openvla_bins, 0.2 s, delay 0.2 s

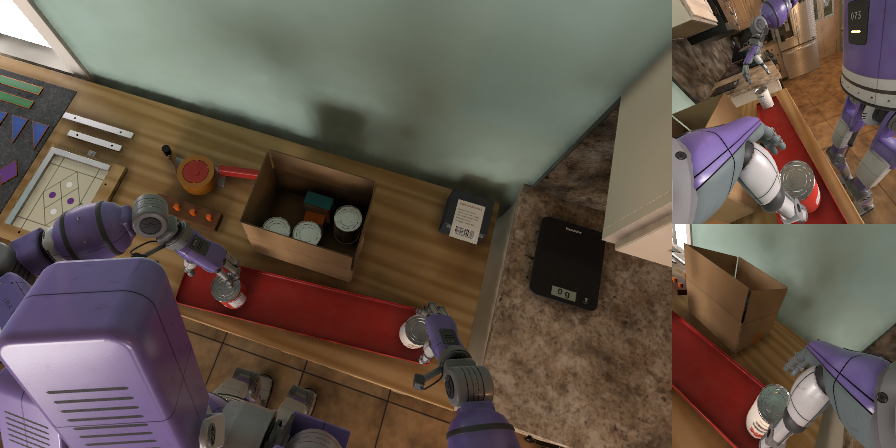R 196 253 1011, -16 33 93, 4 -94 34, 93, tips 15 -7 124, 21 101 126, 4 101 125, -13 101 122. L -293 124 1044, -10 53 84, -97 -23 4, 82, tips 15 2 124, 21 -95 126, 4 -96 126, -12 -96 121. Base. Camera 1219, 1 -34 -94

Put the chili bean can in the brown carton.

128 128 128 128 128 128 245 128 128 128 128 128 128 128 128 128 128 128 128 128 128 128 128 128 128 218 128 128 128 128 128 128 128 128 128 128 128 128 128 128 128
